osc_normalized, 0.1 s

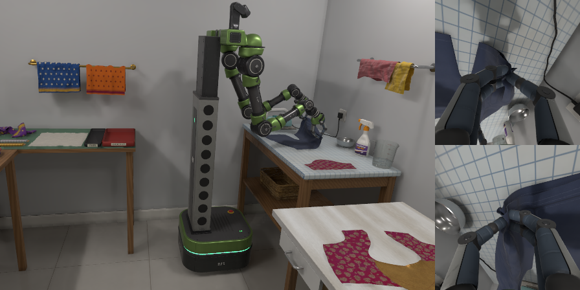R 632 -125 929, 26 3 -97, -96 11 -25, 1, tips 0 -9 143, 12 9 145, -12 9 144. L 657 148 987, 26 2 -97, 94 22 26, 0, tips 0 6 142, 12 -7 144, -12 -7 144. Base. Camera -523 -2028 1478, 23 93 -30, 97 -22 6

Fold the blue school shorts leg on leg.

[-0.038, -0.005, 0.014, 0.002, -0.032, 0.000, 1.00, 0.000, 0.000, 0.000, 0.000, 0.000, 0.000, 0.000, 0.000, 0.000, -0.076, -0.007, 0.026, 0.001, -0.033, 0.001, 1.00, 0.000, 0.000, 0.000, 0.000, 0.000, 0.000, 0.000, 0.000, 0.000, 0.000, 0.000, 0.000]
